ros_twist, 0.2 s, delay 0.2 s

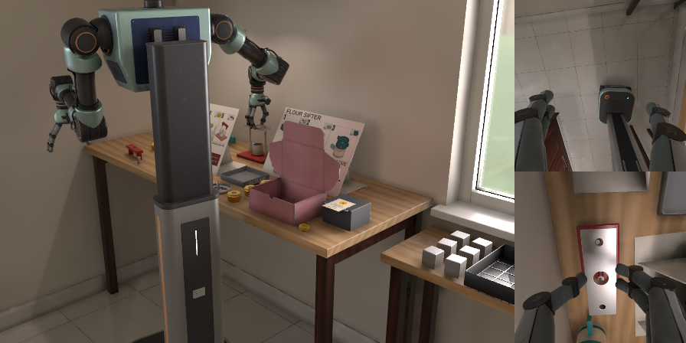R 399 -617 162, -1 1 -100, -19 98 1, 38, tips 0 -27 145, 12 28 146, -12 28 146. L 472 211 189, 0 0 -100, 0 -100 0, 126, tips 0 75 145, 12 -74 147, -12 -74 147. Base. Camera -1709 748 796, 80 -51 -32, -55 -84 -1

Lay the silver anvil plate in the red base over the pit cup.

right_twist: {linear: {x: 0.000, y: 0.000, z: 0.000}, angular: {x: 0.00, y: 0.00, z: 0.00}}
right_gripper: {position: 0.023}
right_thumb: {thumb_x: 0.000, thumb_y: 0.000, thumb_z: 0.000}
right_index: {index_x: 0.000, index_y: 0.000, index_z: 0.000}
right_middle: {middle_x: 0.000, middle_y: 0.000, middle_z: 0.000}
left_twist: {linear: {x: 0.000, y: 0.000, z: 0.000}, angular: {x: 0.00, y: 0.00, z: 0.00}}
left_gripper: {position: 0.126}
left_thumb: {thumb_x: 0.000, thumb_y: 0.000, thumb_z: 0.000}
left_index: {index_x: 0.000, index_y: 0.000, index_z: 0.000}
left_middle: {middle_x: 0.000, middle_y: 0.000, middle_z: 0.000}
cmd_vel: {linear: {x: 0.000, y: 0.000}, angular: {z: 0.00}}
